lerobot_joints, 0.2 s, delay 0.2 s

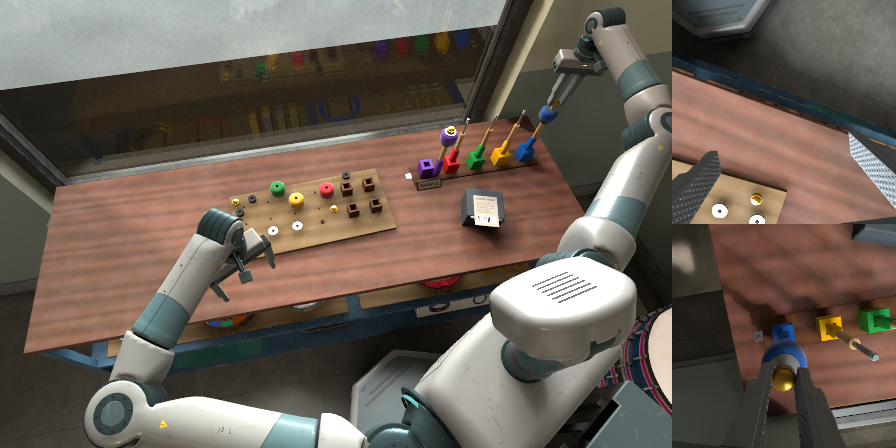R joints 113 82 -103 55 -93 100 -161, 440 -844 285, -1 0 -100, 73 69 0, 22. L joints 93 46 -86 110 -86 95 -116, 570 233 253, 0 0 -100, 0 100 0, 128. Torso joints 725. Base. Camera 143 285 1176, 39 -30 -87, -63 -77 -1
{"right_j1.pos": 113.4, "right_j2.pos": 81.8, "right_j3.pos": -103.4, "right_j4.pos": 54.6, "right_j5.pos": -93.0, "right_j6.pos": 100.0, "right_j7.pos": -161.2, "right_grip.pos": 18, "left_j1.pos": 92.8, "left_j2.pos": 45.7, "left_j3.pos": -85.6, "left_j4.pos": 109.8, "left_j5.pos": -86.0, "left_j6.pos": 95.4, "left_j7.pos": -115.6, "left_grip.pos": 100, "t1.pos": 725.4, "forward.pos": 0.0, "left.pos": 0.0, "turn_left.pos": 0.0}

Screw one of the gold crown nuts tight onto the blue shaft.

{"right_j1.pos": 113.7, "right_j2.pos": 81.6, "right_j3.pos": -104.0, "right_j4.pos": 54.2, "right_j5.pos": -92.9, "right_j6.pos": 99.7, "right_j7.pos": -161.7, "right_grip.pos": 0, "left_j1.pos": 92.8, "left_j2.pos": 45.6, "left_j3.pos": -85.6, "left_j4.pos": 109.8, "left_j5.pos": -86.0, "left_j6.pos": 95.4, "left_j7.pos": -115.6, "left_grip.pos": 100, "t1.pos": 725.4, "forward.pos": 0.0, "left.pos": 0.1, "turn_left.pos": 0.0}
